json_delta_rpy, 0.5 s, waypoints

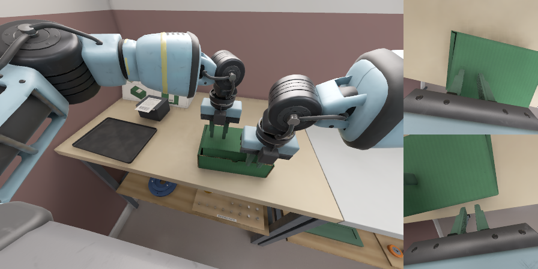R 446 -85 107, 10 2 -99, 1 -100 -2, 20. L 534 30 112, 0 0 -100, 2 -100 0, 30. Base. Head 12 45. Camera 204 17 436, 69 15 -71, 21 -98 0

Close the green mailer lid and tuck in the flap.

{"right": {"position": {"x": -11.2, "y": -66.6, "z": 30.9}, "rotation": {"roll": 0.2, "pitch": -5.9, "yaw": -0.1}, "grip": 0.27}, "left": {"position": {"x": -3.3, "y": -0.4, "z": -24.3}}, "base": {"forward": -0.1, "left": 0.0, "turn_left": 0.0}}
